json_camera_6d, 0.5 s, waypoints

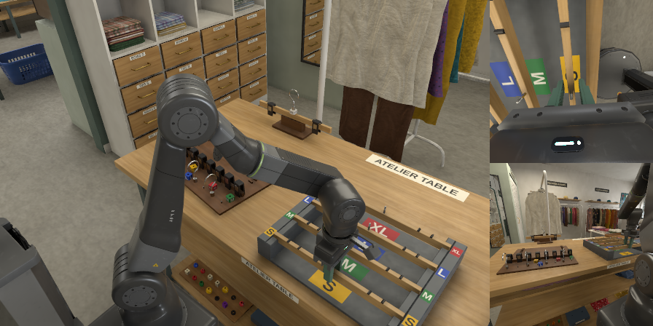R 211 262 912, 5 80 59, -69 46 -56, 28. Base. Camera 834, -5 -80 -59
{"arm": {"position": [0.211, 0.262, 0.912], "rotation": [0.720, 0.383, -0.578, -0.692, 0.458, -0.558], "gripper": 0.028}, "base": [0.000, 0.000, 0.000]}

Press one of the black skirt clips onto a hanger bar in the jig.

{"arm": {"position": [0.205, 0.232, 0.903], "rotation": [0.714, 0.389, -0.582, -0.698, 0.454, -0.553], "gripper": 0.038}, "base": [0.000, 0.000, 0.000]}
